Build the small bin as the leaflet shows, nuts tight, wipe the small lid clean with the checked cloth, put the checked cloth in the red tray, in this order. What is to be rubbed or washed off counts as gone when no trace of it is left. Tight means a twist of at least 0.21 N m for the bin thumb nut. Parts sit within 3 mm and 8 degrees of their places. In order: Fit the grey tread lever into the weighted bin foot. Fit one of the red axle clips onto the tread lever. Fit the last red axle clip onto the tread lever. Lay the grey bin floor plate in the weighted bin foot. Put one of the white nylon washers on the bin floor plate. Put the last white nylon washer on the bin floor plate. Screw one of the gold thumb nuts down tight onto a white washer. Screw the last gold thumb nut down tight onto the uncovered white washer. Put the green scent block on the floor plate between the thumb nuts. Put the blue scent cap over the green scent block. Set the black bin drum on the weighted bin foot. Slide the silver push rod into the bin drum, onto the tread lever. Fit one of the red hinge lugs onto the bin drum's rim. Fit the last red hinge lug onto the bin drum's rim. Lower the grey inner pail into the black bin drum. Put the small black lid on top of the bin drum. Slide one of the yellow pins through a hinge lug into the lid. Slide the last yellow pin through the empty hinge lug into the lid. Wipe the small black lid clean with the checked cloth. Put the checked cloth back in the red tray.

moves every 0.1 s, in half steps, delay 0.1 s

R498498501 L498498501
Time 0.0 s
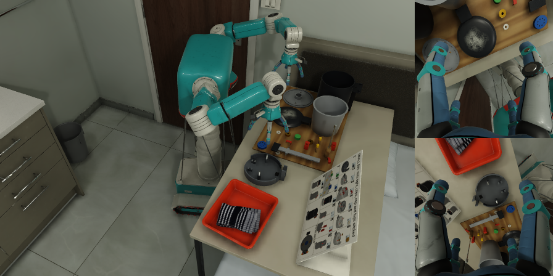C544 R554728489499600500514500599126t500427623i572500623m500572623r428500623e489703479 L594738600500600500487500401126t500573623i573500623m500427623r427500623e585703669

R498492501 L498492501
R498480501e500486500 L498480501e498482501
R497466499e499470498 L497464499e496464500
R497452499e502464496 L497452499e494452501
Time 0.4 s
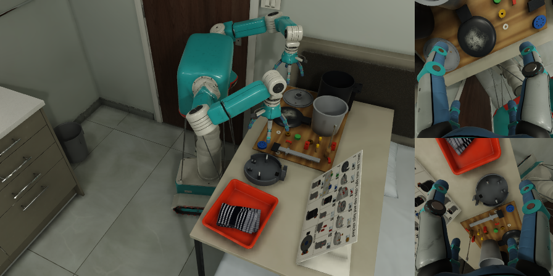C544 R554725489499600500514500599126t500427623i572500623m500572623r428500623e489702478 L594735600500600500487500401126t500573623i573500623m500427623r427500623e585701669

R497444499e511468495 L497446499e493448500
R500446500e510468496 L500448500e493450500
R498456501e505468497 L498454501e496458500
R498456501e502464499 L498456501e498460501
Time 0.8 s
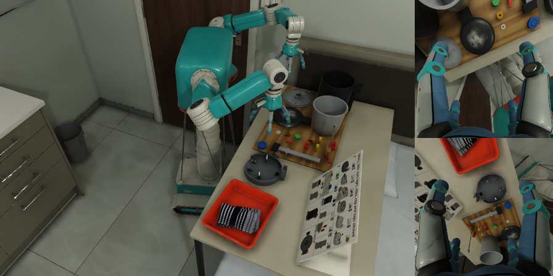C544 R554714489499600500514500599126t500427623i572500623m500572623r428500623e491695478 L594724600500600500487500401126t500573623i573500623m500427623r427500623e583690669

R498456501e500458500 L498456501e497458499
R498458501e500460500 L500458500e497458499
R500458500e500460500 L500458500e497458499
R500460500e500462500 L497460499e498460501
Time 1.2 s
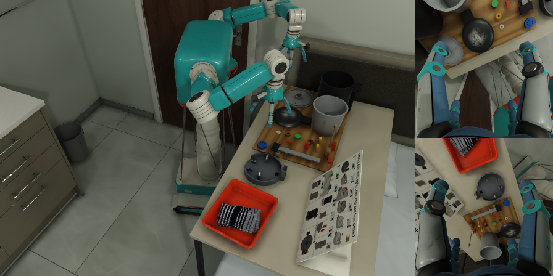C544 R554705489499600500514500599126t500427623i572500623m500572623r428500623e491687477 L594715600500600500487500401126t500573623i573500623m500427623r427500623e583681669

R498468501e496466498 L497470499e501464502
R498484501e494478499 L498484501e501480502
hold
hold
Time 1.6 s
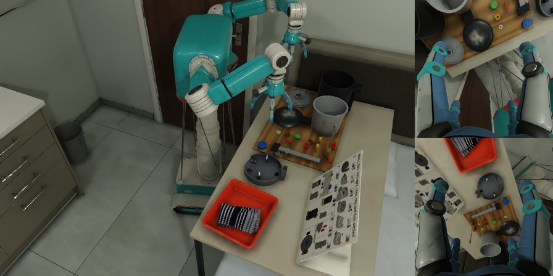C544 R554700489499600500514500599126t500427623i572500623m500572623r428500623e491679477 L594710600500600500487500401126t500573623i573500623m500427623r427500623e582674669

hold
hold
hold
B500500497
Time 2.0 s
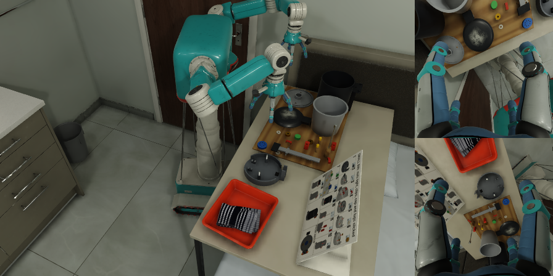C544 R554700489499600500514500599126t500427623i572500623m500572623r428500623e491679477 L594710600500600500487500401126t500573623i573500623m500427623r427500623e582674669

B500500492
B500500484
B500500476
R493496500 L494496499 B500499470
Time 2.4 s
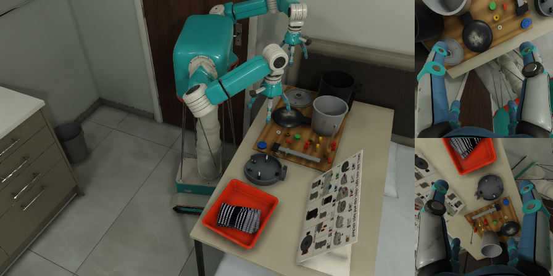C544 R550700488499600500516500599126t500427623i572500623m500572623r428500623e488679478 L594710598500600500484500401126t500573623i573500623m500427623r427500623e583674668

B500498465
R499498498 B500497459
B500496453
L499498498 B500494447
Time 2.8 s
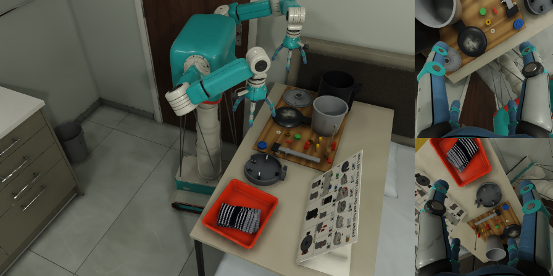C544 R535700483499600501527500596126t500427623i572500623m500572623r428500623e473679480 L591710588500600500473500404126t500573623i573500623m500427623r427500623e588674659

B500493442
B500491439
R499498499 B500489435
B500487431
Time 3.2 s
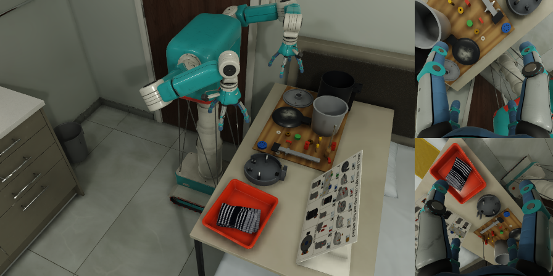C544 R510700479499600501544500590126t500427623i572500623m500572623r428500623e450679487 L584710572500600500456500410126t500573623i573500623m500427623r427500623e593674643

B500485430
L498498499 B500482428
B500480424
R497498501 B500477422
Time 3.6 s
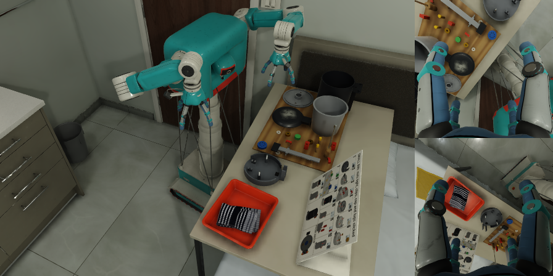C544 R479700481499600501563500578126t500427623i572500623m500572623r428500623e422679502 L571710555500600500437500422126t500573623i573500623m500427623r427500623e597674622

B501475420
B503472417
B504470419
L498498499 B506467424
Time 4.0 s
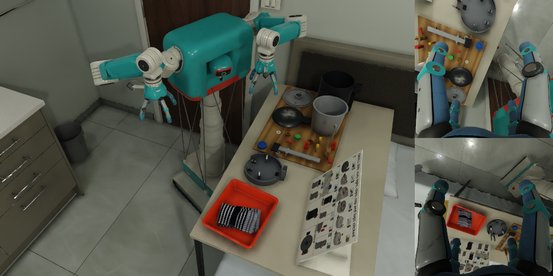C544 R444700492500600501581500559126t500427623i572500623m500572623r428500623e395679526 L552710539500600500419500441126t500573623i573500623m500427623r427500623e594674599

B506464431
B506462436
B506460439
R500496500 B505458443
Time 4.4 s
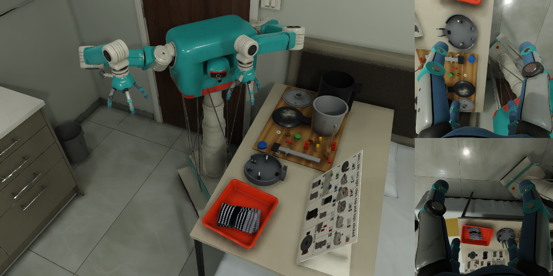C544 R414700508500600501593500536126t500427623i572500623m500572623r428500623e375679555 L531710527500600500407500463126t500573623i573500623m500427623r427500623e586674573

B507457437
B512457427
B516459425
B511464449
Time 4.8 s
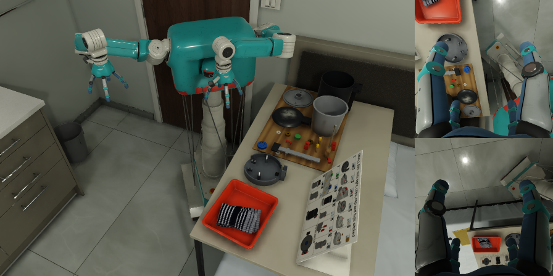C544 R389700529500600500599500516126t500427623i572500623m500572623r428500623e362679581 L508710522500600499401500484126t500573623i573500623m500427623r427500623e573674556

B506464463
R509490514 B503461473
L498496505 B500458479
B499458477
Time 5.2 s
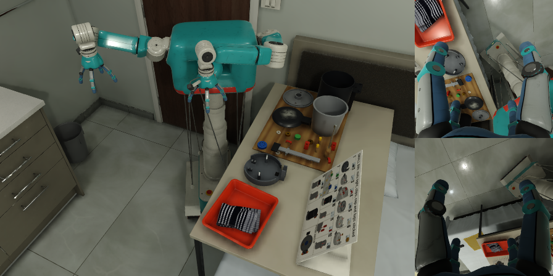C544 R379700543500600500600500501126t500427623i572500623m500572623r428500623e358679602 L494710518500600500400500499126t500573623i573500623m500427623r427500623e561674539

B499457470
B499456479
R498498501 B499454493
B498453493
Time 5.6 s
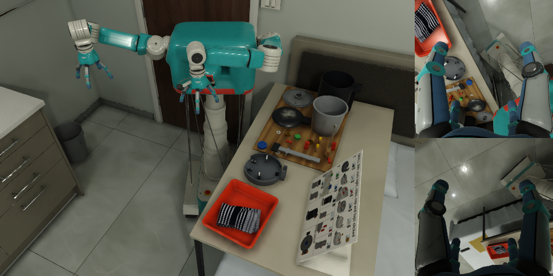C544 R373700551500600501600500493126t500427623i572500623m500572623r428500623e358679613 L487710517500600500400500507126t500573623i573500623m500427623r427500623e555674533

B497453499
hold
R502496504
hold
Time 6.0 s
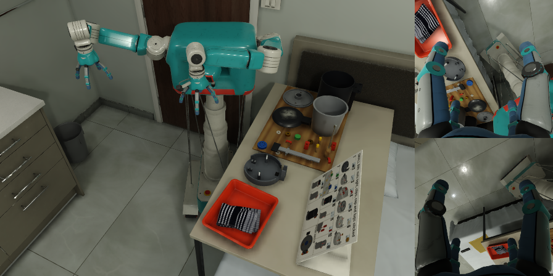C544 R373700551500600501600500492126t500427623i572500623m500572623r428500623e358679613 L487710517500600500400500507126t500573623i573500623m500427623r427500623e554674533

hold
hold
L502496504
hold
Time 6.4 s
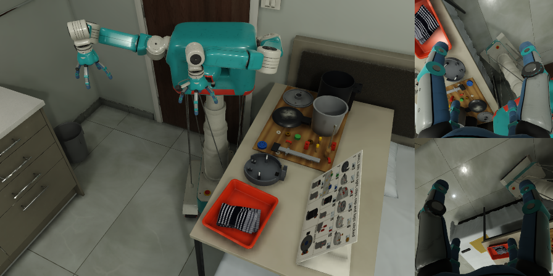C544 R372700552500600501600500491126t500427623i572500623m500572623r428500623e358679614 L486711517500600500400500508126t500573623i573500623m500427623r427500623e554674532

hold
hold
B500500500
E510501
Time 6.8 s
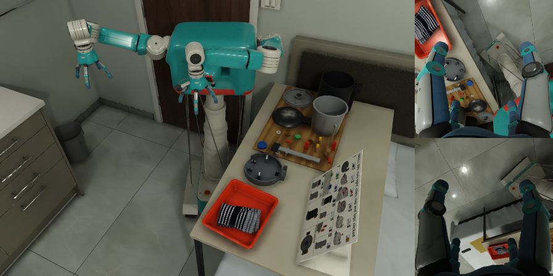C544 R372700552500600501600500491126t500427623i572500623m500572623r428500623e358679615 L486710517500600500400500508126t500573623i573500623m500427623r427500623e554674532

E532503
R497498508 L497498504 E564507
L496494511 E596510
R500496504 E624513
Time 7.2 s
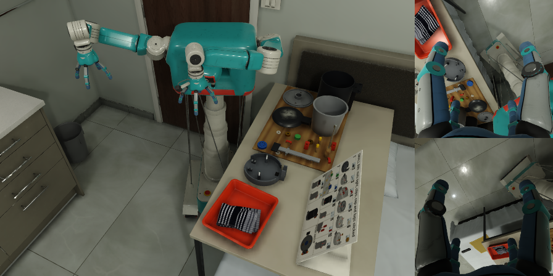C544 R372700552500600501600500491126t500427623i572500623m500572623r428500623e358679615 L485710517500600500400500508126t500573623i573500623m500427623r427500623e554674532

E643514
E650515
R500496502 E647515
L503496505 E633514
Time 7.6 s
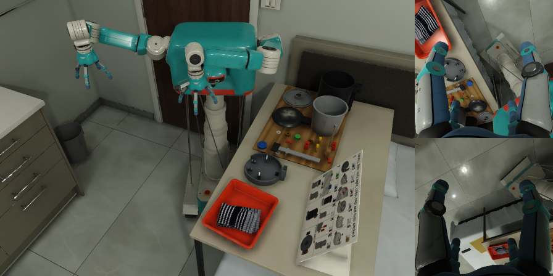C544 R372700552500600501600500491126t500427623i572500623m500572623r428500623e358679615 L485710517500600500400500508126t500573623i573500623m500427623r427500623e553674532

R502496501 E609511
E576508
hold
hold
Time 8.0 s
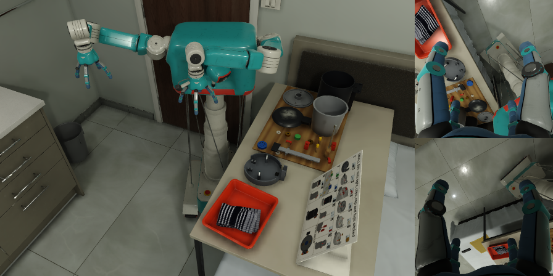C544 R372700552500600501600500491126t500427623i572500623m500572623r428500623e358679614 L486710517500600500400500508126t500573623i573500623m500427623r427500623e554674532

hold
hold
hold
hold
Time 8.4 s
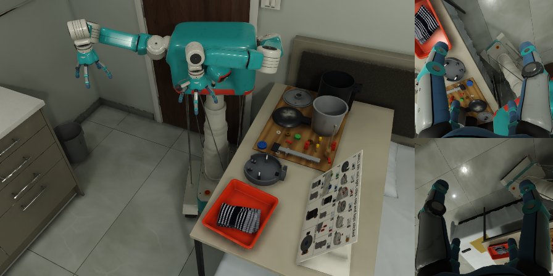C544 R372700552500600501600500491126t500427623i572500623m500572623r428500623e358679614 L486710517500600500400500508126t500573623i573500623m500427623r427500623e554674532

hold
L531508505500494500500t500493500i493500500m500507500r507500500e537490496
L562522507500488500500t500488500i488500500m500512500r512500500e573494490
L585538509500488500500t500489500i488500500m500512500r512500500e593508487
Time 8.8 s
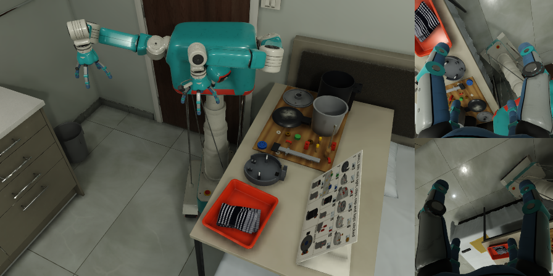C544 R372700552500600501600500491126t500427623i572500623m500572623r428500623e358679614 L490712517501600500400501505124t500569624i569500624m500431624r431500624e557673532

L592550511500490500500t500491500i489500500m500511500r511500500
L594556512500492500500t500494500i489500500m500511500r511500500
L594558512500492500500t500495500i489500500m500511500r511500500
L595558511500492500500t500495500i489500500m500511500r511500500
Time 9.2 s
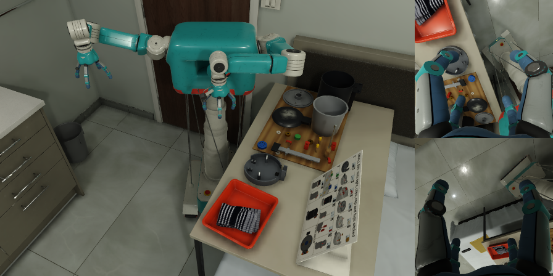C544 R372700552500600501600500491126t500427623i572500623m500572623r428500623e358679614 L510724520500600499400500498098t500557624i554500624m500446624r446500624e578677530

L592558511503492500500t500494500i489500500m500511500r511500500
L592558511501492499500t500492500i489500500m500511500r511500500
L592560511500492500500t500492500i488500500m500512500r512500500
L592560511500494500500t500491500i494500500m500506500r506500500
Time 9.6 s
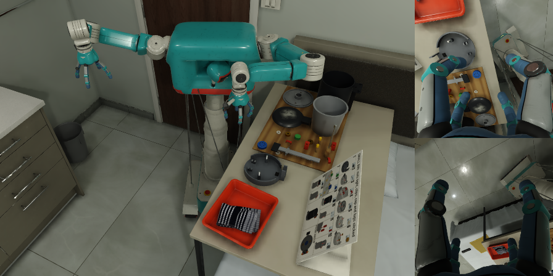C544 R372700552500600501600500491126t500427623i572500623m500572623r428500623e358679614 L530737522500600500400500492078t500549624i542500624m500458624r458500624e599684532

L592560511500494500500t500492500i495500500m500505500r505500500
L591560509500492500500t500489500i496500500m500504500r504500500
L591562509500492500500t500496499i491500498m500509498r509500498
L591562509500494500500t500485496i474500491m500526491r526500491
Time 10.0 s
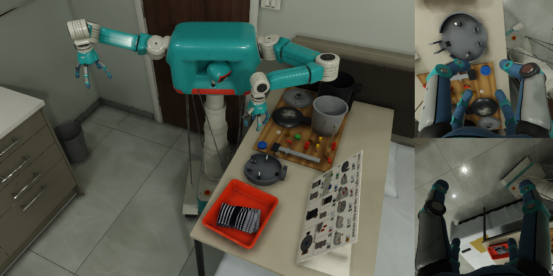C544 R372700552500600501600500491126t500427623i572500623m500572623r428500623e358679614 L550751524500600500401500486060t500538624i535500624m500465624r465500624e617691541

L592562511500494500500t500497499i496500499m500504499r504500499
L591562512500492500500t500498501i506500502m500494502r494500502
L589562511500492500500t500503502i513500504m500487504r487500504
L589562508500492500500
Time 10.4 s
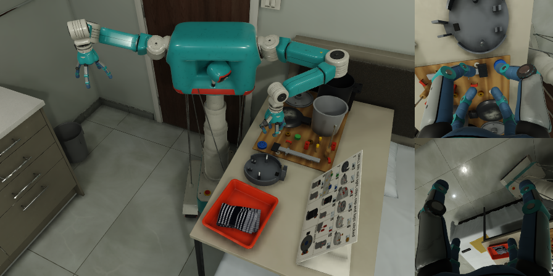C544 R372700552500600501600500491126t500427623i572500623m500572623r428500623e358679614 L570765526500600500402500481048t500533623i528500622m500472622r472500622e632696555

L589564508499492499500
L588566509499492499500
L587566511500490500500
L575562508500488500500
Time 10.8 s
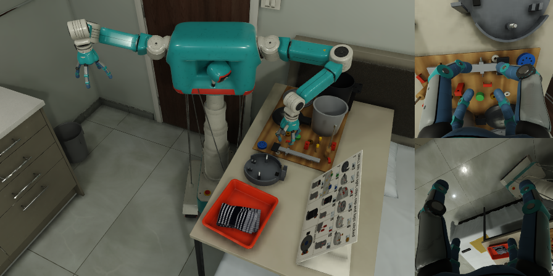C544 R372700552500600501600500491126t500427623i572500623m500572623r428500623e358679614 L589780528500600500403500475053t500534623i533500623m500467623r467500623e641697567

L560554507500490500500
L533530504500494500500
L511508503
hold
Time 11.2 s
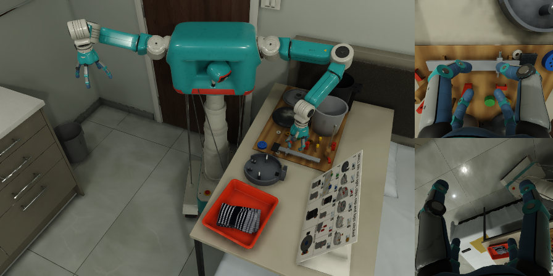C544 R372700552500600501600500491126t500427623i572500623m500572623r428500623e358679614 L600789529500600500405500469053t500534623i533500623m500467623r467500623e644699573

hold
hold
hold
L499496499
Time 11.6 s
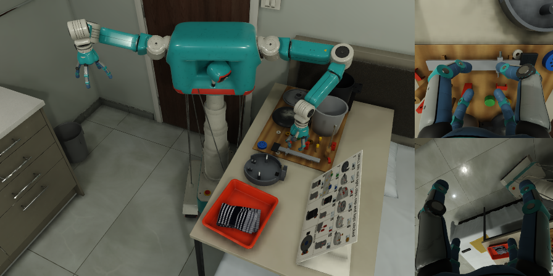C544 R372700552500600501600500491126t500427623i572500623m500572623r428500623e358679614 L600789529500600500405500469053t500534623i533500623m500467623r467500623e644699573

L497494500
hold
hold
hold
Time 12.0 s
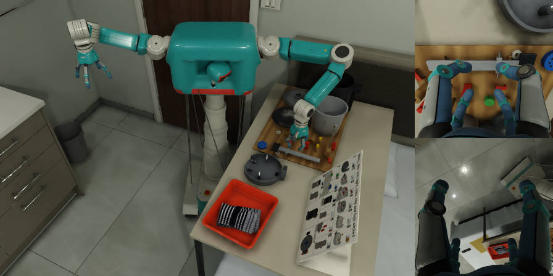C544 R372700552500600501600500491126t500427623i572500623m500572623r428500623e358679614 L600789529500600500405500469053t500534623i533500623m500467623r467500623e644699573

L506520500
L511542500499500499500
L508552500
L501552501
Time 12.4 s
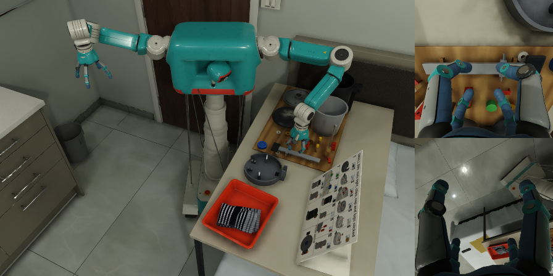C544 R372700552500600501600500491126t500427623i572500623m500572623r428500623e358679614 L601795529500600500405500469053t500534623i533500623m500467623r467500623e643701572

L501544501e493522485
L501532501
L500514500
hold
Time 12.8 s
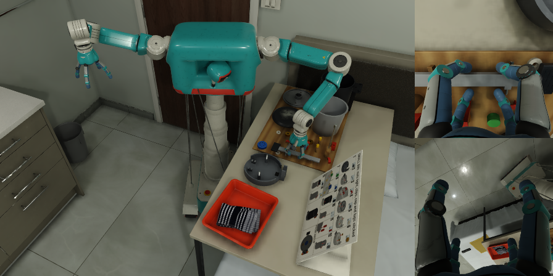C544 R372700552500600501600500491126t500427623i572500623m500572623r428500623e358679614 L601804529500600500405500469053t500534623i533500623m500467623r467500623e642707569

hold
Lt500495500i496500500m500504500r504500500
Lt500488500i488500500m500512500r512500500
Lt500488500i488500500m500512500r512500500
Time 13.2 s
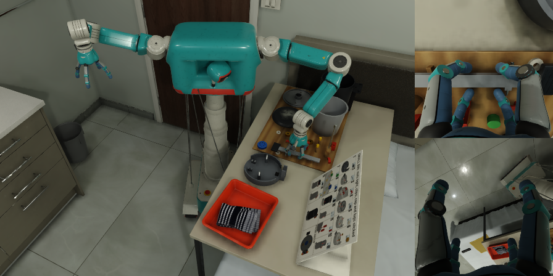C544 R372700552500600501600500491126t500427623i572500623m500572623r428500623e358679614 L601804529500600500405500469049t500531623i532500623m500468623r468500623e642707569

Lt500493500i493500500m500507500r507500500
Lt500496498i494500498m500506498r506500498
Lt500493496i490500495m500510495r510500495
L500498500t500491495i487500494m500513494r513500494
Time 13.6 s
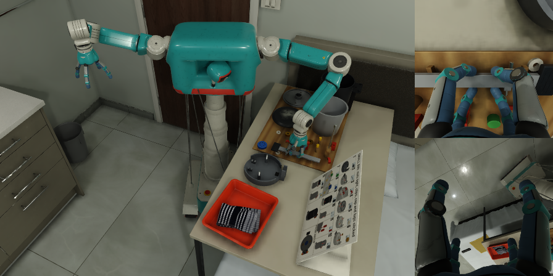C544 R372700552500600501600500491126t500427623i572500623m500572623r428500623e358679614 L601804529501600500405500469035t500524623i524500623m500476624r476500624e642707569

Li489500495
Lt500492497
hold
hold
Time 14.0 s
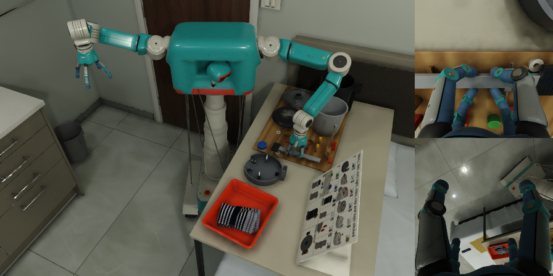C544 R372700552500600501600500491126t500427623i572500623m500572623r428500623e358679614 L601804529501600500405500469033t500523622i523500622m500477622r477500623e642707569

L499472501
L499452501
L500464500
L501486501
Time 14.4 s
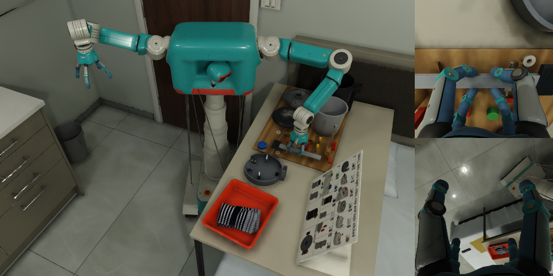C544 R372700552500600501600500491126t500427623i572500623m500572623r428500623e358679614 L601798529501600499405500469033t500523622i523500622m500477622r477500623e643704571

hold
hold
L496468499
R500498503 L493436493
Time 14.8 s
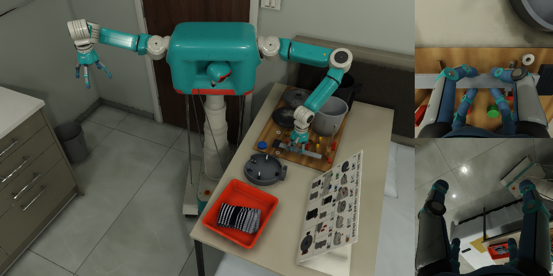C544 R372700552500600501600500491126t500427623i572500623m500572623r428500623e358679614 L601797529501600500405500469033t500523622i523500622m500477622r477500623e643703571

L488414489
L486404486
L484398482
L483402481
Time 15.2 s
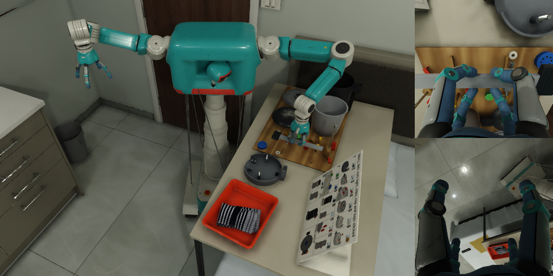C544 R372700552500600501600500491126t500427623i572500623m500572623r428500623e358679615 L598778526500600499405500469033t500523622i523500622m500477622r477500623e643696573

L484418482
L484438485
L491466492
L497488497
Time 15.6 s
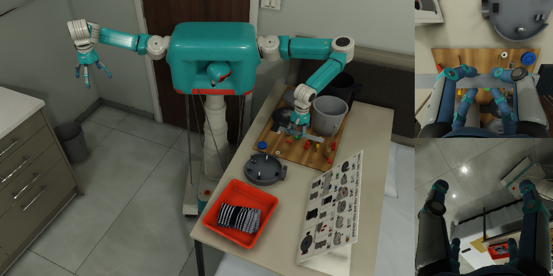C544 R372700552500600501600500491126t500427623i572500623m500572623r428500623e358679615 L595763522500600499405500469033t500523622i523500622m500477622r477500623e643690573

hold
hold
hold
hold
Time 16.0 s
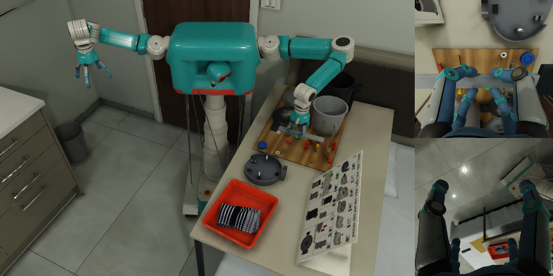C544 R372700552500600501600500491126t500427623i572500623m500572623r428500623e358679615 L595763522500600500405500469033t500523622i523500622m500477622r477500623e642690573

hold
L501498501
hold
hold
